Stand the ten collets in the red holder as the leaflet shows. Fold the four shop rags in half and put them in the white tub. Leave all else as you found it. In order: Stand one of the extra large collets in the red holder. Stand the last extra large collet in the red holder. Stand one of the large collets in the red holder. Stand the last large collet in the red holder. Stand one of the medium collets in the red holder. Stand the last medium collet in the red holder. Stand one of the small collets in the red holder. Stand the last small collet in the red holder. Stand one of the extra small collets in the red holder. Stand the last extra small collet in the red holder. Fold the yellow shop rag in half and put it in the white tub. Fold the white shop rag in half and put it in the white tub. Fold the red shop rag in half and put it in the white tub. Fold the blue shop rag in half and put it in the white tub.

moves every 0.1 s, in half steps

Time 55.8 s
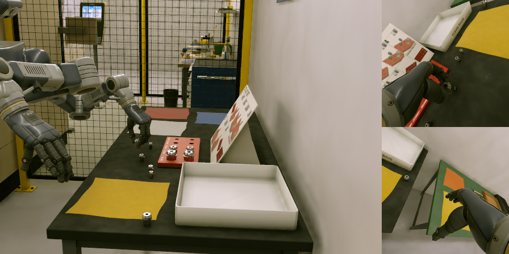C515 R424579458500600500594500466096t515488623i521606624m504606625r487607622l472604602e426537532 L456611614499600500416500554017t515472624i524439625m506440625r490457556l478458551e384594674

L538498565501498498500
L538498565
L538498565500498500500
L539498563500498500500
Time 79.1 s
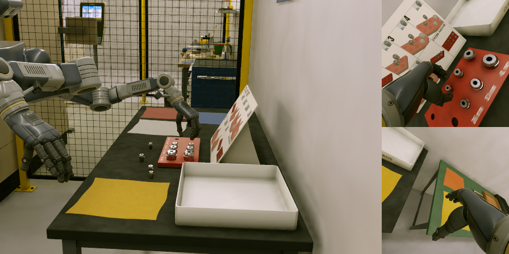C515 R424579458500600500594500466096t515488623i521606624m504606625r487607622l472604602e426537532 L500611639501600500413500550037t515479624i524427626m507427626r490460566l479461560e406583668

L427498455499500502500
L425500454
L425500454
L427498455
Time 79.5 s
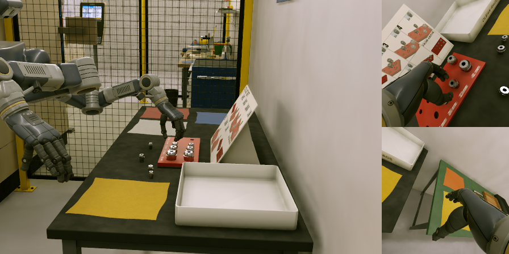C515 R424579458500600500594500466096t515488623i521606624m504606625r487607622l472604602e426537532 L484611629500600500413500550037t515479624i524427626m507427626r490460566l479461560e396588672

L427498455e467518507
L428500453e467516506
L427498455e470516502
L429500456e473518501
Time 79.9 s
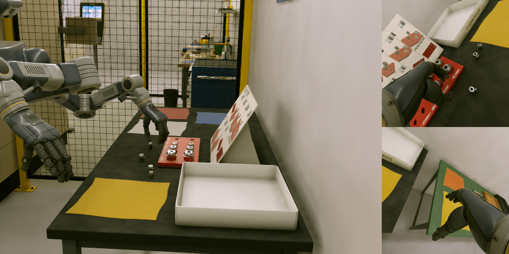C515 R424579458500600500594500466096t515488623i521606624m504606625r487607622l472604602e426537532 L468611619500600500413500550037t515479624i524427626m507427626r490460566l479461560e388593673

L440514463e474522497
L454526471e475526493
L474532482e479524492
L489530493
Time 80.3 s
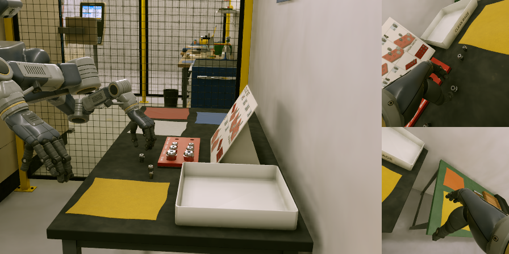C515 R424579458500600500594500466096t515488623i521606624m504606625r487607622l472604602e426537532 L459616613500600500413500550037t515479624i524427626m507427626r490460566l479461560e383598672

L496518499
hold
hold
hold
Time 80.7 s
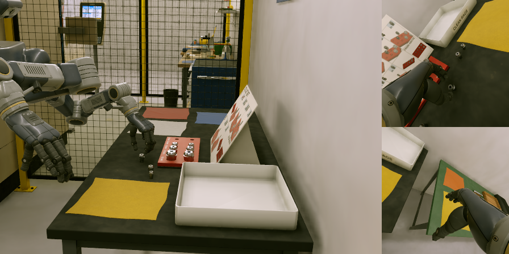C515 R424579458500600500594500466096t515488623i521606624m504606625r487607622l472604602e426537532 L458618613500600500413500550037t515479624i524427626m507427626r490460566l479461560e381599671

L500512500
L499526502
L498532501
L498528499
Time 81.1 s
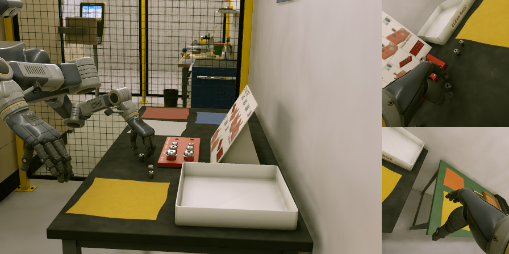C515 R424579458500600500594500466096t515488623i521606624m504606625r487607622l472604602e426537532 L458624613500600500413500550037t515479624i524427626m507427626r490460566l479461560e379602670

L498516499
hold
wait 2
Lt500495500i500506499m499506499
hold
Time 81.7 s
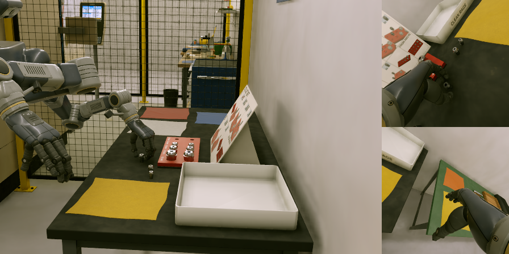C515 R424579458500600500594500466096t515488623i521606624m504606625r487607622l472604602e426537532 L459625613500600500413500550036t515478624i524428626m507428626r490460566l479461560e378603669

Li500506500m500506500
Lt500496500i500504500m500505500
Lt500496500i500504500m500505500
Lt500496500i500505500m500505500
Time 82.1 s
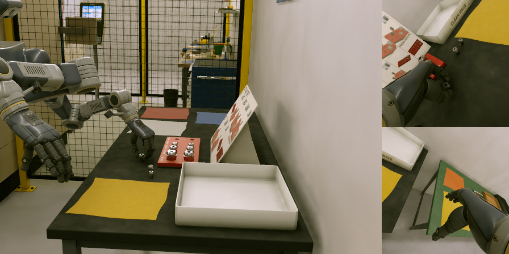C515 R424579458500600500594500466096t515488623i521606624m504606625r487607622l472604602e426537532 L459625613500600500413500550024t515473624i524434625m506435625r490460566l479461560e378603669

Lt500496500i500504500m500505500
Lt500496500i500504500m500505500
Lt500496500i500505500m500505500
Lt500501500i500503500m500501500
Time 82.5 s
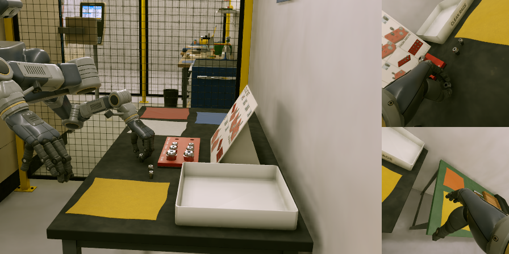C515 R424579458500600500594500466096t515488623i521606624m504606625r487607622l472604602e426537532 L459625613500600500413500550015t515469625i524439626m506441626r490460566l479461560e378603669

Lt500495498i499502499m500502498
Lt501489496i499503498m500504497r500500497l500500498
Lt501486496i499504498m500505498l501500497
Lt501488497i499505498r500500497
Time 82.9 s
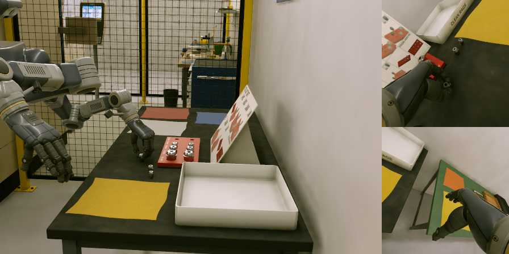C515 R424579458500600500594500466096t515488623i521606624m504606625r487607622l472604602e426537532 L459625613500600500413500550013t515468624i524439625m506441625r490460564l479461558e378603669

Li499506498r500500497l501499497
Lt501490497m499506497r500500497
Ll500500498
Lt501489497i499507498r500500497l500500498
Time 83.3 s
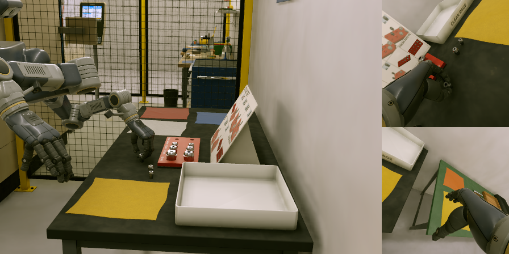C515 R424579458500600500594500466096t515488623i521606624m504606625r487607622l472604602e426537532 L459625613500600500413500550012t515467624i524439625m506442625r490460560l479460555e378603669

Lm500505498l500500498
L498490499t501488497r500499497l500499498
L498474499l500499498
L499454502
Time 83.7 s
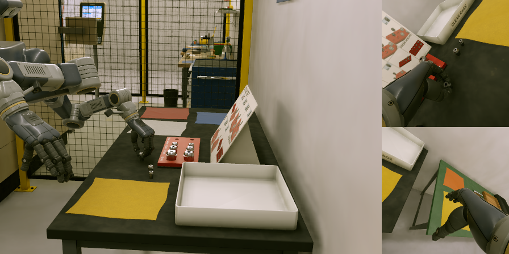C515 R424579458500600500594500466096t515488623i521606624m504606625r487607622l472604602e426537532 L459623613500600500413500550012t515467624i524439625m506442625r490459557l479460552e379602670

L502438507e528464518
L508442523r499499499l500499499e521462520
L521464545e506474516
L529486562e497484512
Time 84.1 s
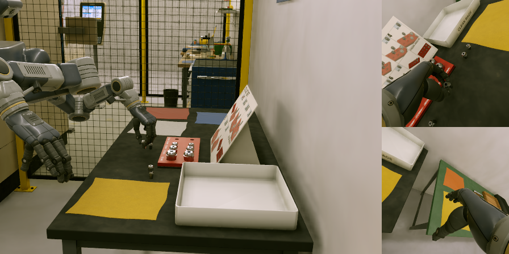C515 R424579458500600500594500466096t515488623i521606624m504606625r487607622l472604602e426537532 L461612619500600500413500550012t515467624i524439625m506442625r490459556l478459551e383595674

L531494569r500498499e493488511
L530498571e495490509
L531498569e500490508
L531498567e505488505
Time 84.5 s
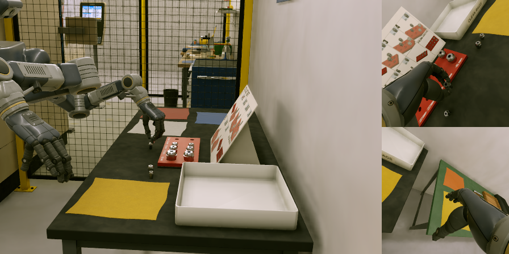C515 R424579458500600500594500466096t515488623i521606624m504606625r487607622l472604602e426537532 L468612634500600500413500550012t515467624i524439625m506442625r490457555l478459551e382593676

L531498567501498498500e507486506
L531498567e511484505
L531498567e515482504
L540498559
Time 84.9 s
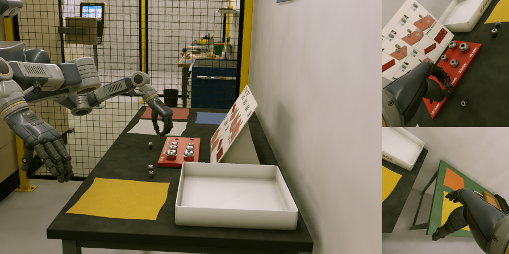C515 R424579458500600500594500466096t515488623i521606624m504606625r487607622l472604602e426537532 L476612650500600500413500549012t515467624i524439625m506442625r490457555l478459551e384589677

L551498549
L555504534
L552514523
L536524512
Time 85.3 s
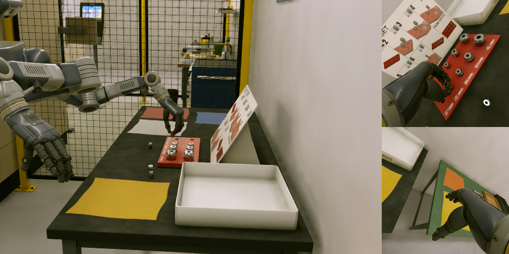C515 R424579458500600500594500466096t515488623i521606624m504606625r487607622l472604602e426537532 L488614658500600499413500549012t515467624i524439625m506442625r490457555l478459551e393585675

L513526504i498508497
L501520498
L498508499
hold
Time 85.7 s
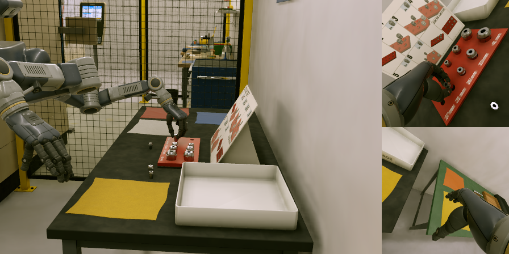C515 R424579458500600500594500466096t515488623i521606624m504606625r487607622l472604602e426537532 L490618659500600500413500549012t515467624i523440625m506442625r490457555l478459551e394587674

hold
hold
L497498497
L497500497
L497504497
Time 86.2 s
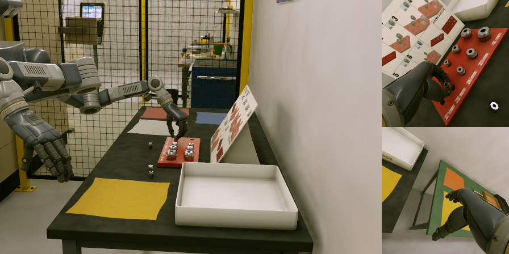C515 R424579458500600500594500466096t515488623i521606624m504606625r487607622l472604602e426537532 L490619659500600500413500549012t515467624i523440625m506442625r490457555l478459551e394587674

L499506498
L499508498
L499508498
L498506499
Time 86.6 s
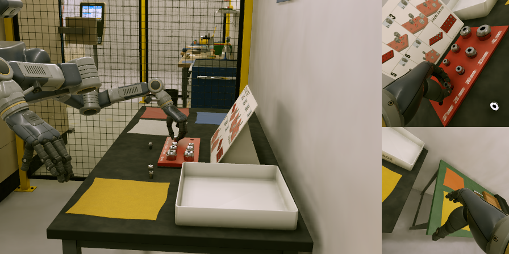C515 R424579458500600500594500466096t515488623i521606624m504606625r487607622l472604602e426537532 L490621659500600500413500549012t515467624i523440625m506442625r490457555l478459551e394588673

L498506499
L497506497
L497506497
L498504499e501496502
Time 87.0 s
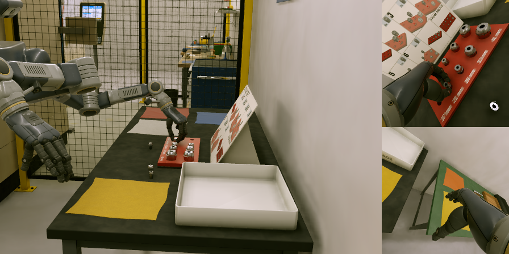C515 R424579458500600500594500466096t515488623i521606624m504606625r487607622l472604602e426537532 L490623659500600500413500549012t515467624i523440625m506442625r490457555l478459551e393589673

L498504499
hold
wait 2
Lt500494498i499504499m500502499
Lt500499500i500501500m500501500
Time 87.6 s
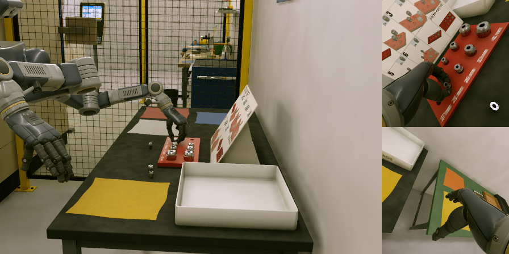C515 R424579458500600500594500466096t515488623i521606624m504606625r487607622l472604602e426537532 L490623659500600500413500549012t515467624i523439625m506442625r490457555l478459551e393589673

Lt500502500i500498500m500498500
Lt500503500i500497500m500497500
Lt500504500i500496500m500496500
Lt500507500i500492500m500491500r500501502l500501501
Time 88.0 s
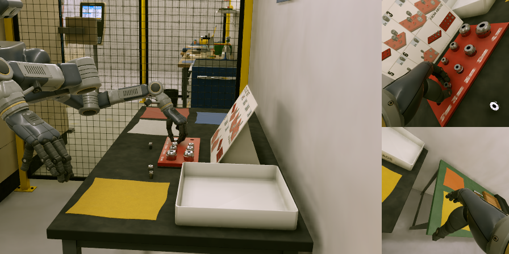C515 R424579458500600500594500466096t515488623i521606624m504606625r487607622l472604602e426537532 L490623659500600500413500549018t515471624i524436625m506439625r490457555l478459551e393589673

Li500494500m500491500r500502506l501503503
Lr500501504l501502505
Lr500503504
Li500499500r500501505
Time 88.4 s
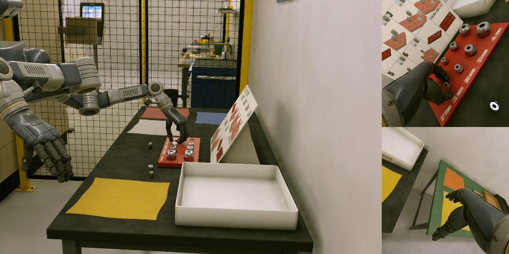C515 R424579458500600500594500466096t515488623i521606624m504606625r487607622l472604602e426537532 L490623659500600500413500549031t515476624i524430625m506430625r490459560l479461555e393589673

Ll500499503
hold
Lr500500502l500500502
Ll500500501
Ll500500501
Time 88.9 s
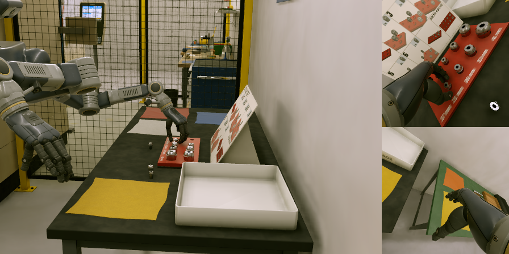C515 R424579458500600500594500466096t515488623i521606624m504606625r487607622l472604602e426537532 L490623659500600500413500549032t515477624i524429625m506430625r490460566l478460558e393589673

L499490498t500503500i500498500m500497500
L499472498
L496452493l501501501
L492438485
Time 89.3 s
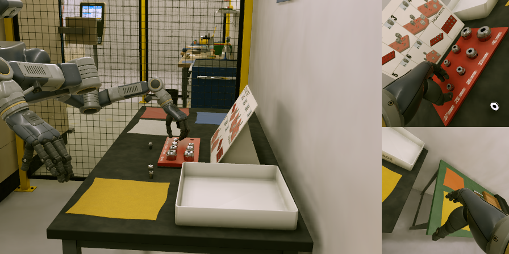C515 R424579458500600500594500466096t515488623i521606624m504606625r487607622l472604602e426537532 L490618658500600500413500549037t515479624i524428625m506427625r490460566l478460559e394587674

L484444467
L477470442500498500500e495496505
L472490428e491506502
L469498423499498502500e492512498
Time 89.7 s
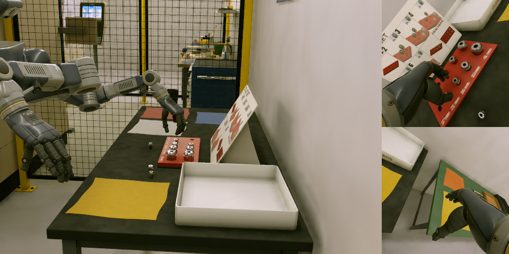C515 R424579458500600500594500466096t515488623i521606624m504606625r487607622l472604602e426537532 L486610648501600500412500548037t515479624i524428625m506427625r490460566l479461560e393585675

L469498423e497512495
L469498425500498500500e500512494
L469498425e502512492
L469500423500498500500e507510491
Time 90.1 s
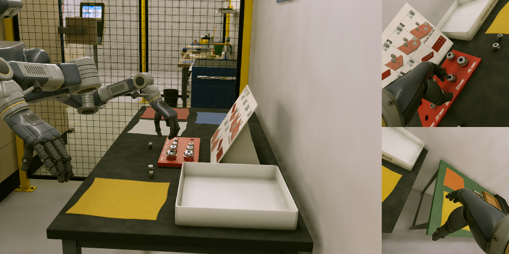C515 R424579458500600500594500466096t515488623i521606624m504606625r487607622l472604602e426537532 L479610631500600500412500547037t515479624i524428625m506427625r490460566l479461560e392588674

L471498424e513506491
L474498422500498500500e520504489
L478498421e527502485
L483498420500498500500e534500480
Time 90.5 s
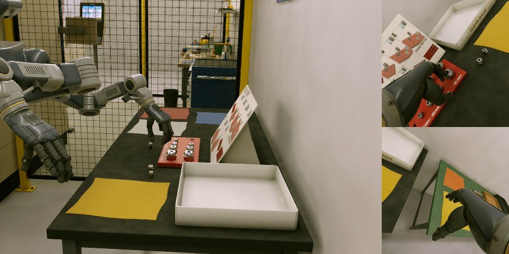C515 R424579458500600500594500466096t515488623i521606624m504606625r487607622l472604602e426537532 L474610614500600500411500545037t515479624i524428625m506427625r490460566l479461560e395589672

L484498421e537500477
L487500420500498500500e542498474
L487500420e545496471
L487498420500498500500e547496465
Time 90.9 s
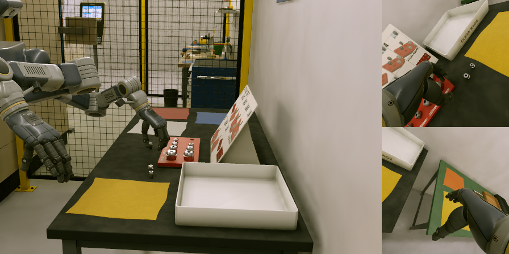C515 R424579458500600500594500466096t515488623i521606624m504606625r487607622l472604602e426538532 L471610597500600500410500544037t515479624i524428625m506427625r490460566l479461560e404589666

L488508430e538500467
L490526447500498500500
L493536467
L495534486498498499500
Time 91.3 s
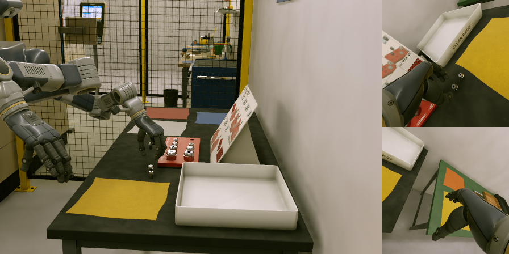C515 R424579458500600500594500466096t515488623i521606624m504606625r487607622l472604602e426537532 L470615585500600501410500543037t515479624i524428625m506427625r490460566l479461560e410591660

L499524498
hold
L498502499
hold
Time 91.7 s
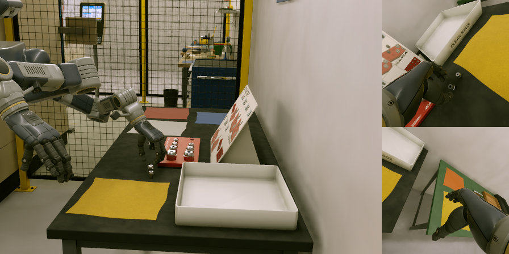C515 R424579458500600500594500466096t515488623i521606624m504606625r487607622l472604602e426537532 L470619584500600500409500542037t515479624i524428625m506427625r490460566l479461560e408593660

hold
L498512501
L499526502
L499530502
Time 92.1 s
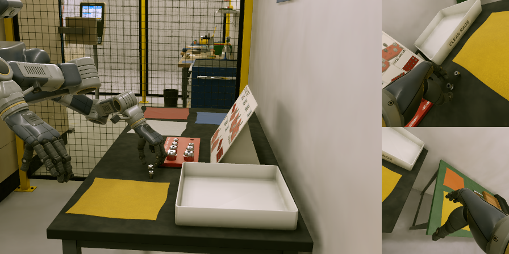C515 R424579458500600500594500466096t515488623i521606624m504606625r487607622l472604602e426537532 L470622584500600500409500542037t515479624i524428625m506427625r490460566l479461560e407595660

L498528501
L498516499
hold
L498500499
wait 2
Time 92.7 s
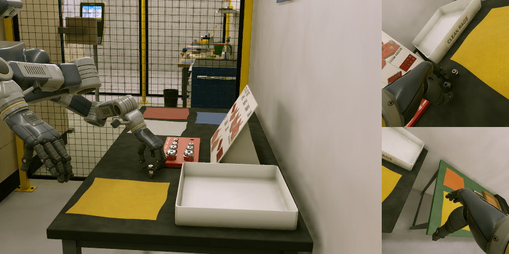C515 R424579458500600500594500466096t515488623i521606624m504606625r487607622l472604602e426537532 L470626585500600500409500542037t515479624i524428625m506427625r490460566l479461560e405597659

hold
hold
L499500502
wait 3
Lt500494500i500505500m500504500
hold
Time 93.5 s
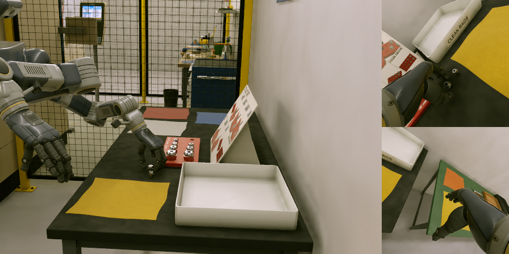C515 R424579458500600500594500466096t515488623i521606624m504606625r487607622l472604602e426537532 L470626585500600500409500542036t515478624i524428625m506428625r490460566l479461560e405597660

Li500505500m500504500
Lt500496500i500505500m500504500
Lt500496500i500505500m500504500
Lt500496500i500505500m500504500
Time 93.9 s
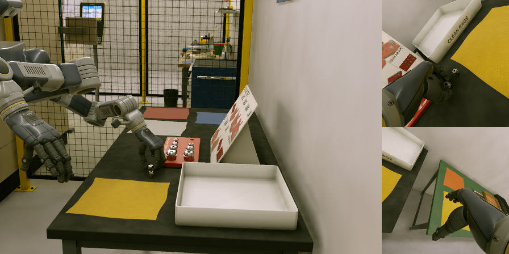C515 R424579458500600500594500466096t515488623i521606624m504606625r487607622l472604602e426537532 L470626585500600500409500542023t515472624i524435625m506433625r490460566l479461560e405597660

L498498499t500496500i500505500m500504500
Lt500496500i500505500m500504500e506490502
Lt500496500i500506500m501504500
Lt500501500i500500499m501504500
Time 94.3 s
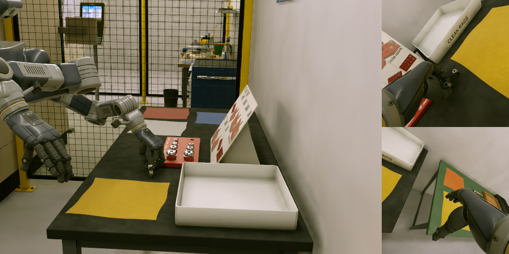C515 R424579458500600500594500466096t515488623i521606624m504606625r487607622l472604602e426537532 L470626585500600500409500542015t515469625i524439626m506438625r490460566l479461560e406596660

Lm500505500
Lm500505500
Lt501497499m499500500
Lt501492498i499503500m500500499r500500499l500500499
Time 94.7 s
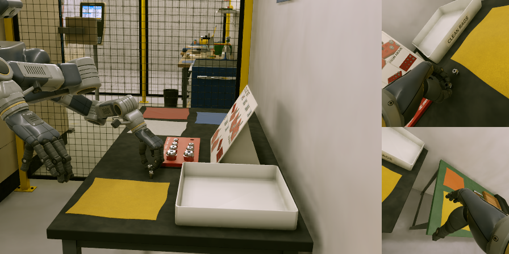C515 R424579458500600500594500466096t515488623i521606624m504606625r487607622l472604602e426537532 L470626585500600500409500542015t515470625i524439625m506442625r490460566l479461560e406596660

Lt501491498m500500499r500500497l500500497
Lt500493499m500502499
Lt500493498i499506498m500503498r500500497l501500497
Lt500492498i499507498m500504498r500500497l501499497
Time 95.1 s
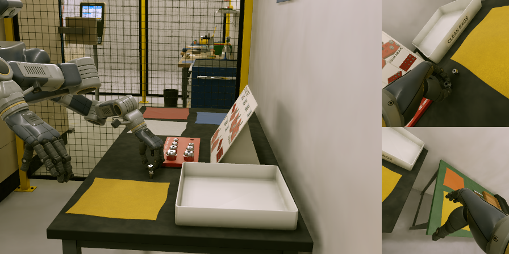C515 R424579458500600500594500466096t515488623i521606624m504606625r487607622l472604602e426537532 L470626585500600500409500542012t515467624i524438626m506441625r490460563l479461557e406596660

hold
Lt501491498r500500497l500499498
Lr500500497l500500498
L498490499l500500498
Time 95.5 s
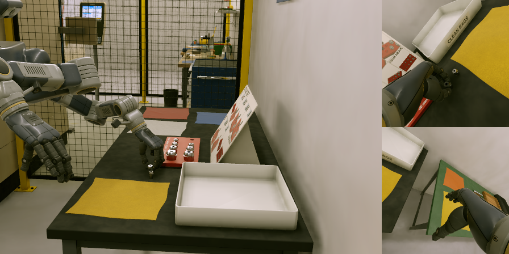C515 R424579458500600500594500466096t515488623i521606624m504606625r487607622l472604602e426537532 L470626585500600500409500542012t514467624i524439626m506442624r490460559l479460554e406596660

L498474499
L498454499r500499498l500499498
L498436499502500501500
L502432509
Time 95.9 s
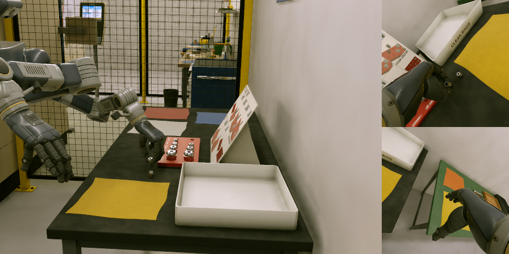C515 R424579458500600500594500466096t515488623i521606624m504606625r487607622l472604602e426537532 L470616585500600500409500542012t514467624i524439626m506442624r491460557l479459551e409592660

L510442525500502500500t502491497r499498499l500499499
L519460545
L527482559500502500500e485484523
L532494565e481490524
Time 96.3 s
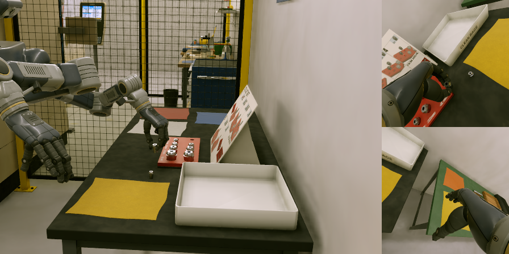C515 R424579458500600500594500466096t515488623i521606624m504606625r487607622l472604602e426537532 L474608594500600500410500543012t515467624i524439626m506442624r490458556l478458551e409587664

L533498567500502500500e480496519
L533498567t501490497i499507497r500499500e481496517
L533498567500502500500t501489497i499508497
L531498567t502488496m499504498
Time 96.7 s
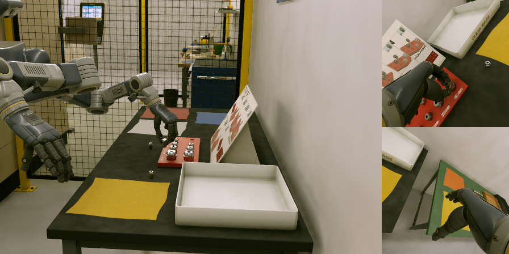C515 R424579458500600500594500466096t515488623i521606624m504606625r487607622l472604602e426537532 L482608609499600500410499545012t514467624i524439625m506442624r490457556l478458551e404586668

L531498567
L531498567501502498500
L531498567i498509497m500504499
L532498565500502500500e502484507
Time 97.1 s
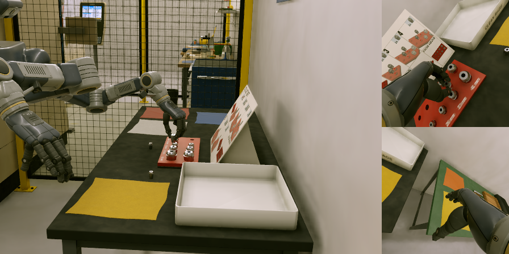C515 R424579458500600500594500466096t515488623i521606624m504606625r487607622l472604602e426537532 L489608622500600500411500546011t514466624i524439625m505442624r490457556l478458551e403585669

L532498565500502500500e507480506
L531498567
L532498565501502498500
L532498565
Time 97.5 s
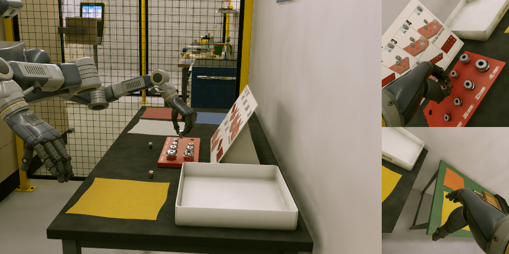C515 R424579458500600500594500466096t515488623i521606624m504606625r487607622l472604602e426537532 L497608639500600500412500547011t514466624i524439625m506443624r490457556l478458551e404581670

L530498564502502501500
L530500564
L530502564501502498500
L525516553501502498500
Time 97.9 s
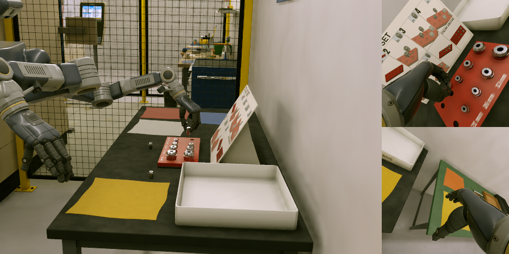C515 R424579458500600500594500466096t515488623i521606624m504606625r487607622l472604602e426537532 L505608653500600500413500548011t514466624i524439625m506443624r490457556l478458551e409577668

L514536531e513496491
L505544514
L499538504
L499524498
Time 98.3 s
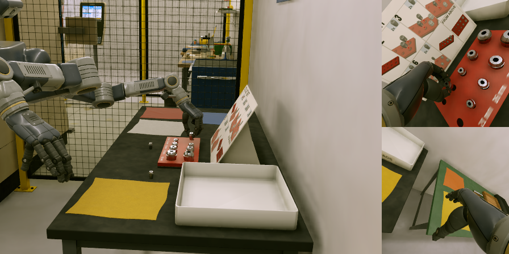C515 R424579458500600500594500466096t515488623i521606624m504606625r487607622l472604602e426537532 L507617658500600500413500549011t514466624i524439625m506443624r490457556l478458551e410579667

L499508498500502500500
hold
hold
L497496497i498510497m500502500
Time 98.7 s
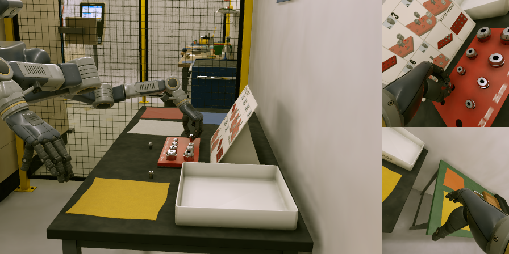C515 R424579458500600500594500466096t515488623i521606624m504606625r487607622l472604602e426537532 L507618658500600500413500550011t514466624i524439625m506443624r490457556l478458551e410579666

hold
hold
L498500499
L498504501
